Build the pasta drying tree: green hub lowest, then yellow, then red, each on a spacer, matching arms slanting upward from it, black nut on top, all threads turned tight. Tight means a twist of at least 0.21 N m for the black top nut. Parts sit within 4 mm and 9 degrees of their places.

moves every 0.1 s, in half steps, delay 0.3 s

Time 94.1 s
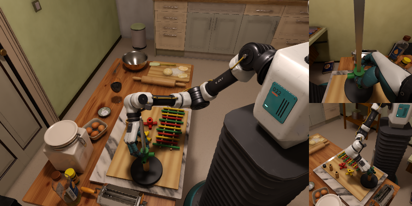C543 R485694375547583469446499416030t515524624i524569625m506569625r490543556l478542551e550666431

R503508500
hold
hold
R502498499499500498500t501507499m500497500
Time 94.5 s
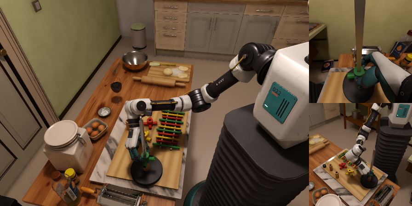C543 R485702375547583470447499415030t515524624i524569625m506569625r490543556l478542551e551668429

R500496500497500497500t500502500i500499500m500499500
Rt500499500i500501500m500501500
R498494501t500497500i500503500m500503500
R488488508t500495500i500505500m500505500
R476482515t500491500i500510500m500509500r500500503l500498504
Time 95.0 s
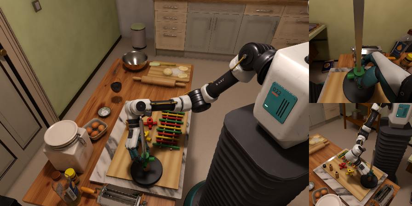C543 R485702375548582469447499415031t515523625i524569626m506569626r490543556l478542551e551668429

R466478525500504500500t500494500i500508500r500499504l500499503
R459476533501508502500r500498507l501498506
R455476552501518502500l500500503
R454482572500530500500r500501503l500500503
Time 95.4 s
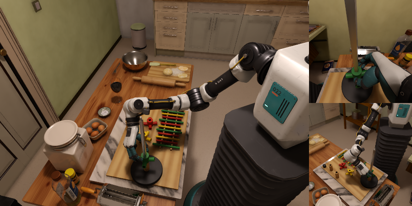C543 R482701377548582469447499415042t515518625i524575626m506575626r490542557l478541552e548666429

R460492591500538500500r500500502l500500502
R467500600500542500500r500500502
R473506603501544502500
R476510603501544502500r500499501l501500501
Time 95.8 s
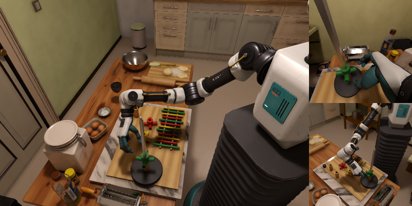C543 R473697387544582463436499423050t515514625i524580626m506579625r490541563l478540557e545661436

R479514603500544500500r500499501
R480516602500544500500l501499501
R480522602500544500500
R480526599500542500500
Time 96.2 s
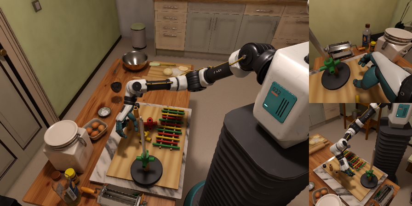C543 R465698408530582452416499446050t515514625i524580626m506580625r490541565l478540559e550655453

R482532589500538500500
R483532575500532500500
R488530553500522500500
R492522531501512502500
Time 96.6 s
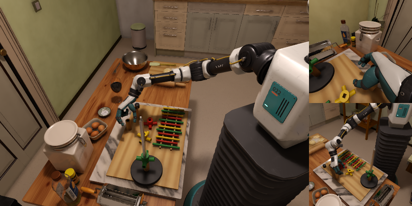C543 R460703430515582444403499474050t515514625i524580626m506580625r490540566l479539560e556649464

R496512511501506502500
R500502503
hold
hold
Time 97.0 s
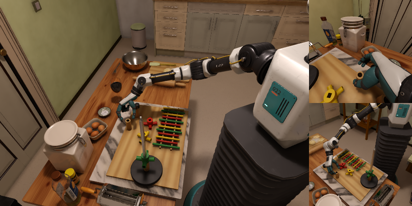C543 R457710442505581442400499491050t515514625i524580626m506580625r490540566l479539560e556648464

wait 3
R503512497502502499500t500503500i500498500m500498500
R502526496t500508499i500496499m500496499r500501498l500501498
R502536496500502497500t500503500i500498500m500498500r500501500l500501500
R500532497t500499500l500500501
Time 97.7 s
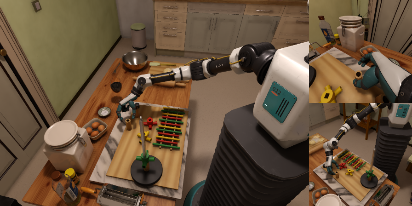C543 R457711443504582443400499492050t515514625i524580626m506580625r490540566l479539560e556649464

R502526499r500500501
R503518497
R503508497
hold
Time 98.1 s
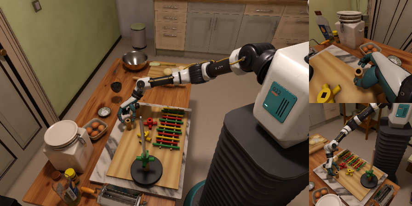C543 R457717443505582443400501493044t515518624i524577626m506577625r490541566l479540559e554652460

hold
hold
Rt500505500i500494500m500495500
hold
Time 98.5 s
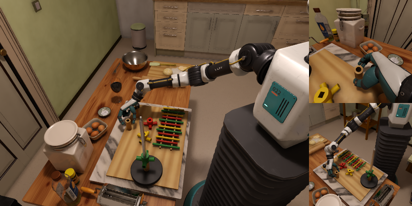C543 R457720442504582443400501493046t515516624i524578626m506577625r490540566l479539560e553653458

Rt500505500i500494500m500495500
Rt500504500i500494500m500495500
Rt500504500i500494500m500495500
Rt500504500i500494500m500495500
Rt500504500i500494500m500495500
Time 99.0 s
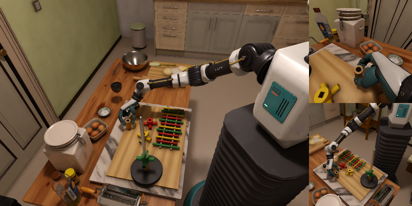C543 R457720442504582443400501493035t515521624i524571626m506572625r490540566l479539560e553653458

Rt500505500i500494500m500495500
Rt499500500i500499500m500494500
Rt500503499i500497499m500499499
Rt500508498i499495498m500498498r500500499l500500498
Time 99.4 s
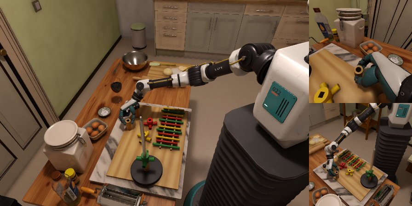C543 R457720442504582443400501493025t515525625i524564626m506566626r490540566l479539560e553653458

Rt501511498r500500497
R502490499i499495499l501500497
R502478499t501509498r500500497
R502476499i499494498m500497499r500500497l501501497
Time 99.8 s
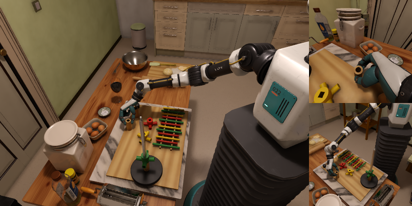C543 R457720442504582443400501493023t515525624i524563626m506564625r490540566l479539559e553653458

R503484497i499493498r500500497
Rr500500497l500500498
Rt502509498r500500497l500500498
Rl500500498
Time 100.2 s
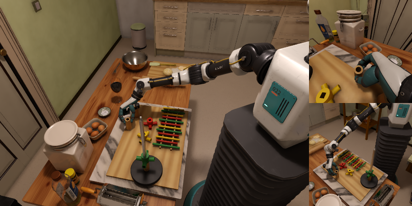C543 R457718443504582443400501493022t515526624i524564626m507564625r490540562l479540556e554652459

Rr500501498l500501498
hold
R500494497
Rr499501498l500501499
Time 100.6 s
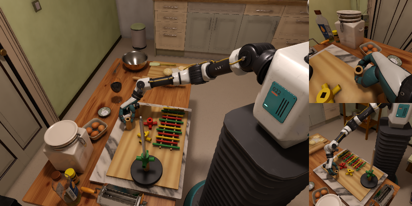C543 R457717443504582443400501493022t515526624i524563626m507564625r491540559l479540553e554652460

hold
hold
R503476495503500500500
R505452488506498498500
R510428475507496496500
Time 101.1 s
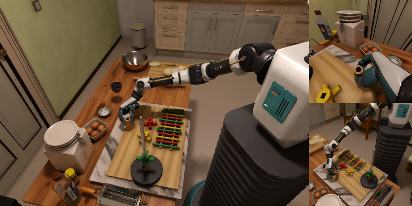C543 R456717442504582443400501493022t515526624i524563626m507564625r490542556l478541551e554652460

R517412459508494493500
R522404446508494493500
R524400439508494493500
R527402437508494493500
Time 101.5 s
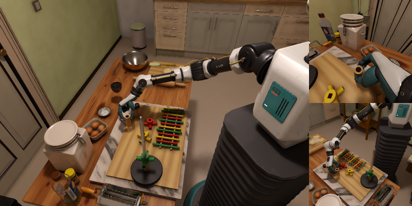C543 R458707439507584446400503491022t515526624i524563626m507564625r490542556l478542551e557649464

R527400434506492495500
R527402434505492496500
R529404435503492497500
R530404434502492496500
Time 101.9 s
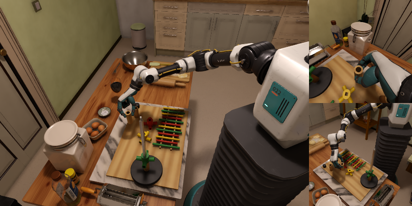C543 R463687427513587452401508487022t515526624i524563626m507564625r490542556l478542551e560640473

R529406435502492496500
R527406434500492497500
R527404434500492497500
R529404435499492498500
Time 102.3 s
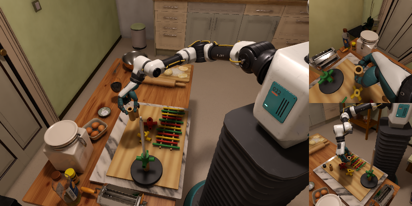C543 R469668414518587455402511482022t515526624i524563626m507564625r490542556l478542551e557629478

R527402437497490500500
R527404437497490500500
R526402435496490501500
R526404435494488502500t503510498m500498500r500501499
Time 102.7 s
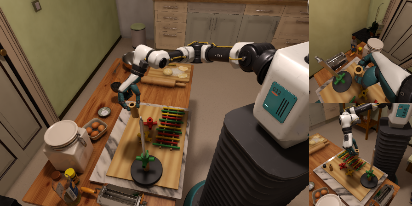C543 R475649402521587456403511477022t515526624i524563626m507564625r490542556l478542551e552630474

R526406435493486504500
R526418432491486505500
R525434434490486506500
R521468448492490507500
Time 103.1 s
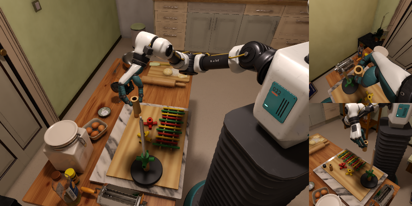C543 R480629389523586455405509469022t516526624i524563626m507564625r490542556l478542551e541638461

R515498463494492505500
R510508481
R506504492
hold
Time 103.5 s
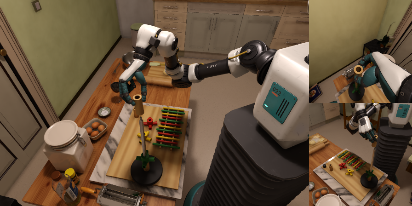C543 R484619377523584452408503461022t516526624i524564626m507564625r490543556l478542551e531642444

Rt501509498i498492498
hold
R502496496
hold
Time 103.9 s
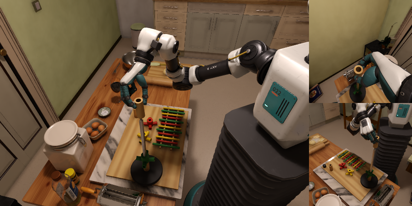C543 R485620376523584451409502460022t516526624i524564626m507564625r490543556l478542551e531645442

hold
hold
R503506497500500506500
R506514498501500510500
R506522498
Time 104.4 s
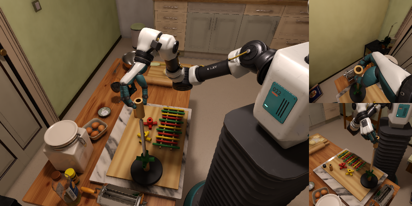C543 R485620375523584451409502460022t516526624i524564626m507564625r490543556l478542551e531645442

R504524499
R503528497
R502530496
R502536496t500509498
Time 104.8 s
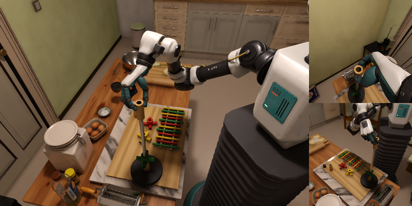C543 R485623375520585451409498460022t516526624i524564626m507564625r490543556l478542551e534647444

R502546496
R503562497
R502574499
R502580499
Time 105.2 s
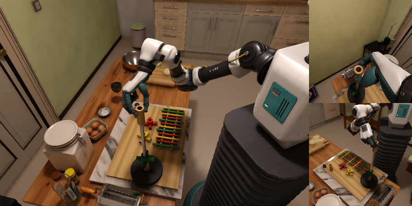C543 R485630375520585451409498460022t516526624i524564626m507564625r490543556l478542551e538650446

R502582499
R502582496
R502582496
R500582497
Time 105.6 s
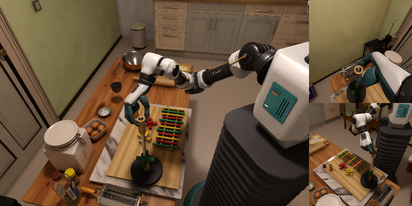C543 R485645375520585451409498460022t515526624i524563626m507564625r490543556l478542551e547657447

R502582499
R502582499
R502578499
R500568497
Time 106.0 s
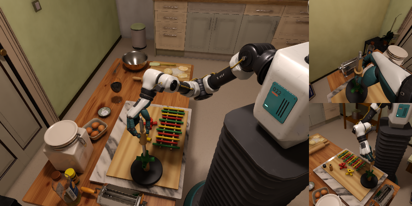C543 R485663375520585451409498460022t515526624i524563626m507564625r490543556l478542551e557665444

R502554499
R503536497
R502522499
R500510497
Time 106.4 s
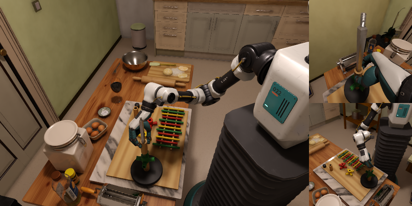C543 R485680375520585451409498460022t515526624i524563626m507564625r490543556l478542551e565670440

hold
hold
hold
hold
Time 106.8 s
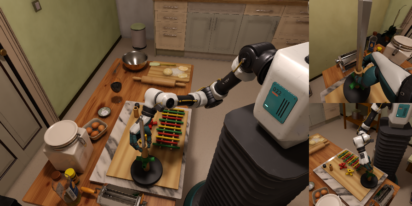C543 R485686375520585451409498460022t515526624i524563626m507564625r490543556l478542551e568672439

hold
R500500497
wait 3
R500500500499500498500t501505499i500496499m500499500
R500500500497500500500t501500500i500499500m500499500
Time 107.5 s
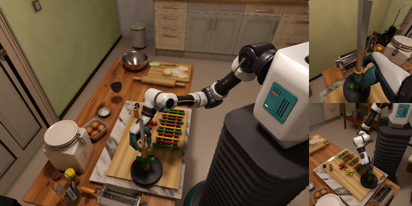C543 R485686375520585451408498460022t515526624i524563626m507564625r490543556l478542551e568672438

R500498500497500500500t500498500i500502500m500502500
R500496503t499496500i499504500m500505500
R495490512t499490500i500514499m500513500r500499502l500499502
R490484525t500488500i500516499m500514500r500498506l500499504
R485478537t500493500i500511499r500499505l500499503
